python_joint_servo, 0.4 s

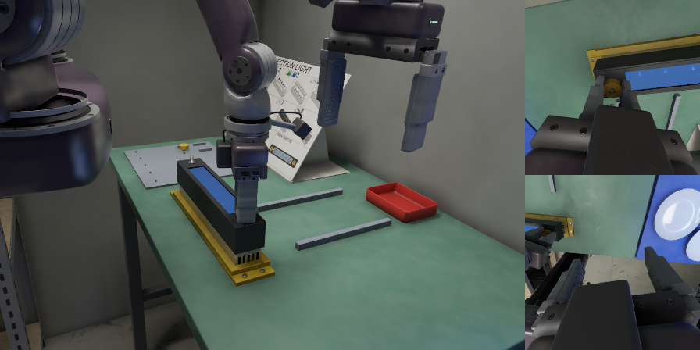R joints 23 8 22 105 0 46 -41, 382 -323 291, 0 1 -100, 30 -95 -1, 94. L joints -49 37 34 81 0 28 -149, 335 -124 100, 0 0 -100, 30 95 0, 26. Torso joints 833. Base. Camera 85 -641 405, 44 81 -39, 89 -46 5
right.servo_j([0.395, 0.134, 0.376, 1.834, 0.006, 0.800, -0.709])
right.gripper.move(0.094)
left.servo_j([-0.852, 0.645, 0.588, 1.422, -0.003, 0.483, -2.595])
left.gripper.move(0.026)
torso.move(0.833)
base.move(0.000, 0.000, 0.000)

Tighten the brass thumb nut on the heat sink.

left.servo_j([-0.852, 0.647, 0.587, 1.420, -0.002, 0.485, -2.613])
left.gripper.move(0.043)
